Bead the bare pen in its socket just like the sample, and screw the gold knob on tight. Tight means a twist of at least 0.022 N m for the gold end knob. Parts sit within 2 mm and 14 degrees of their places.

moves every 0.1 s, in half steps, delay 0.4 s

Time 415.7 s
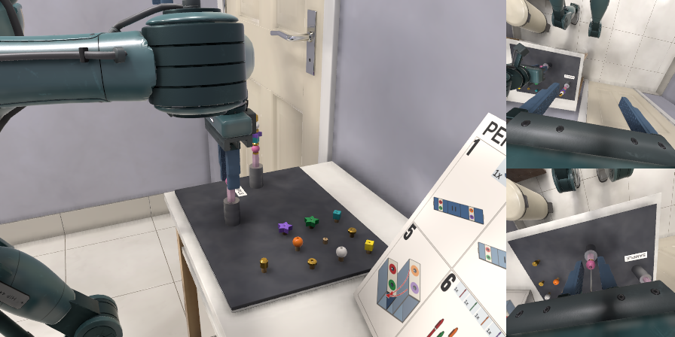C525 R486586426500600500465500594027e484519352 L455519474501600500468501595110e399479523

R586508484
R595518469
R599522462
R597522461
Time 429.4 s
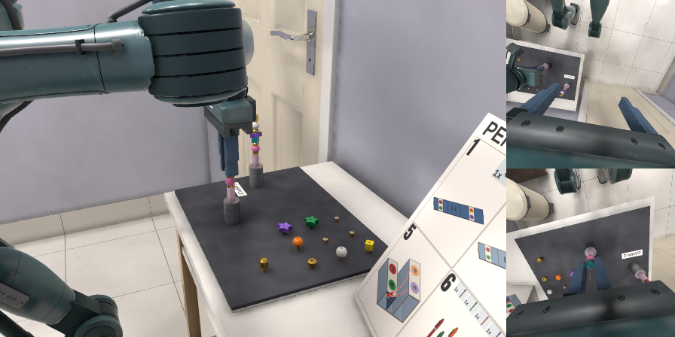C525 R486580426500600500465500594016e484517352 L455519474501600500468501595110e399479523

hold
hold
R507494504
R521488508
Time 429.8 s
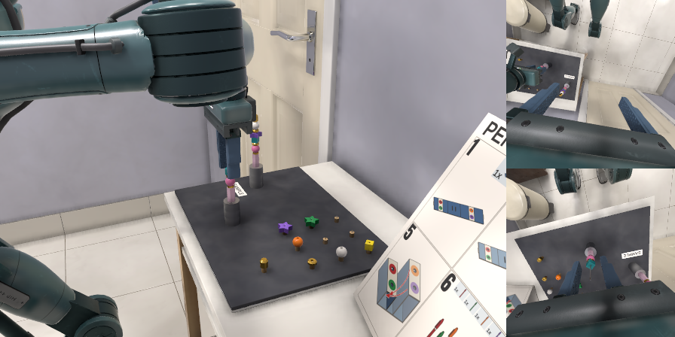C525 R486580426500600500465500594037e484517352 L455519474501600500468501595110e399479523

R538488510
R554494509e500494513
R563514491
R563542462
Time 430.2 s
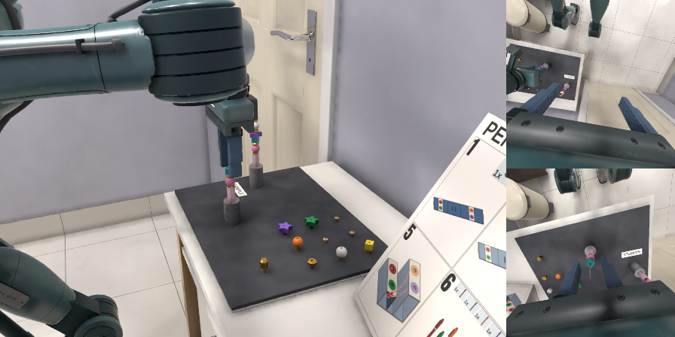C525 R487579426500600500465500594037e484516352 L455519474501600500468501595110e399479523

R558564446
R550570449
R535566464
R516558481
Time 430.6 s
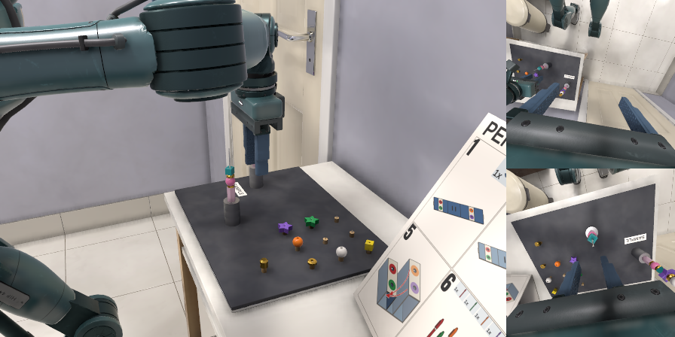C525 R499581426500600500465500594037e484516354 L455519475501600500468501595110e399479523

R505548494
R501540498
R500526500
R500510500
